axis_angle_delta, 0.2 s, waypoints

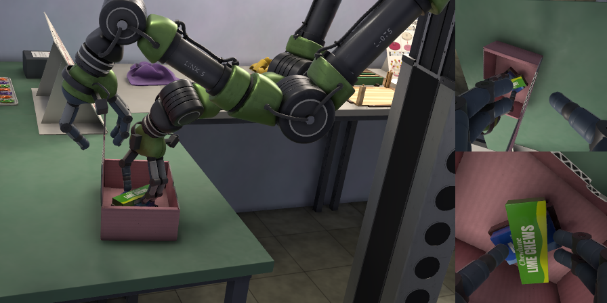R 558 4 55, 12 10 -99, -64 77 0, 49, tips 0 -33 145, 12 32 146, -12 32 147. L 644 170 245, -18 -26 -95, 96 15 -22, 40, tips 0 29 145, 12 -28 146, -12 -28 146. Base. Camera 640 1152 650, -21 -90 -38, -98 18 13

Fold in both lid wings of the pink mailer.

right position: 0.0 0.0 0.1; gripper: 4.9; thumb: 0.0 0.0 0.0; index: 0.0 0.0 0.0; middle: 0.0 0.0 0.0
left gripper: 4.0; thumb: 0.0 0.0 0.0; index: 0.0 0.0 0.0; middle: 0.0 0.0 0.0
base: 0.0 0.0 0.0
